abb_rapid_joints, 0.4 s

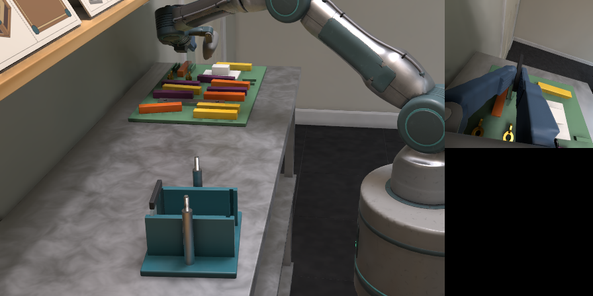R joints 7 50 61 -69 61 -80, 789 -296 94, 24 -85 -47, -96 -27 0, 7. Torso joints 16. Base. Camera -118 1296 574, 41 -81 -41, -90 -44 -2
MoveAbsJ [6.9,50.0,61.4,-69.4,60.6,-79.7], vmax, fine, tool0;
g_MoveTo 6.7;
Set_torso [16.1];
Set_base [0.0,0.0,0.0];

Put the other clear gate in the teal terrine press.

MoveAbsJ [6.9,49.0,59.9,-68.1,61.5,-82.1], vmax, fine, tool0;
g_MoveTo 0.0;
